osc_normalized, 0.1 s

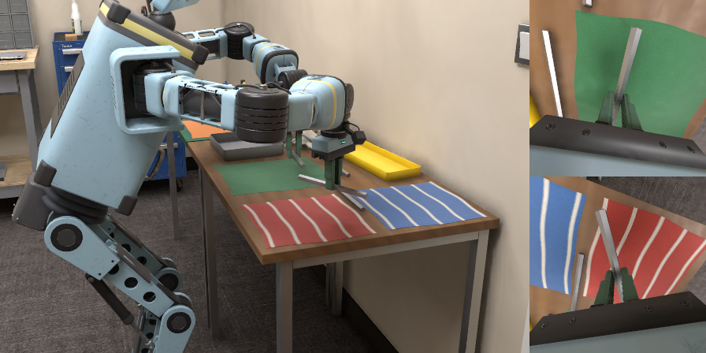R 457 -353 870, 0 -1 -100, -87 -50 0, 14. L 480 -14 842, 0 0 -100, -100 10 0, 14. Base. Camera -102 -1614 1381, 28 90 -34, 95 -30 -1

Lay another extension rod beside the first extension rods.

[-0.015, 0.045, 0.000, 0.004, 0.004, -0.112, 0.83, -0.010, 0.006, -0.029, 0.000, -0.001, 0.023, 0.83, 0.000, 0.000, 0.000]
